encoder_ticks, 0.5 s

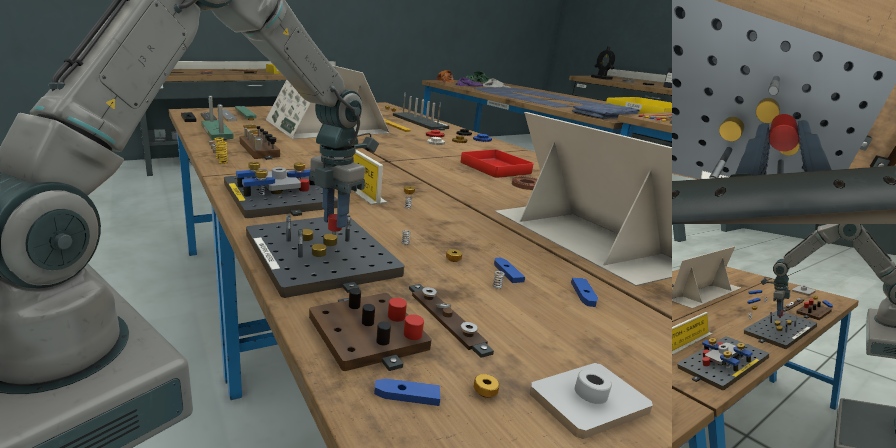R joints -14 38 -10 94 9 48 1, 604 68 87, 0 0 -100, -1 -100 0, 28. Torso joints 540. Base. Camera -43 -583 460, 65 65 -39, 72 -70 3
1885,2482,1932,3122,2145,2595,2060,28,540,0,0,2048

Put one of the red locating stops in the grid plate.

1806,2571,1942,2974,2145,2650,2163,0,540,0,0,2048
